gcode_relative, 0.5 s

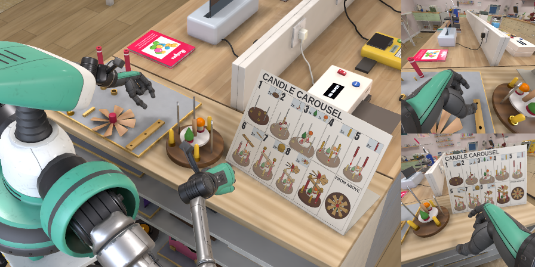R 423 -106 124, 18 65 -74, 97 -26 1, 51, tips 15 1 124, 15 92 126, 6 44 74, -10 40 66, -21 39 60. L 495 280 104, 27 -55 -79, -89 -46 2, 26, tips 15 -18 124, 15 -75 125, 6 -44 74, -10 -41 66, -21 -39 60. Base. Camera -289 -935 1277, 47 57 -68, 77 -64 -1

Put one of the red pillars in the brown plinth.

T1 G91 G1 X0.0 Y0.0 Z0.0 A0.0 B0.0 C0.0 S51.1
T2 G91 G1 X31.2 Y111.2 Z25.6 A2.5 B0.6 C10.4 S26.1
